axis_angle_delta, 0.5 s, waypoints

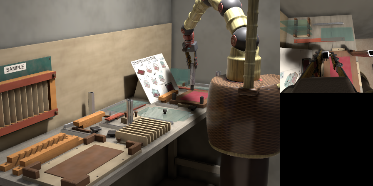R 502 -686 1057, -4 -38 -93, -99 10 0, 30. Base. Camera -314 1939 1556, 41 -88 -25, -91 -42 -1

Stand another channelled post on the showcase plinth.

position: 0.0 -0.1 -3.3; rotation: 0.76 0.63 -0.17 0.2; gripper: 0.0
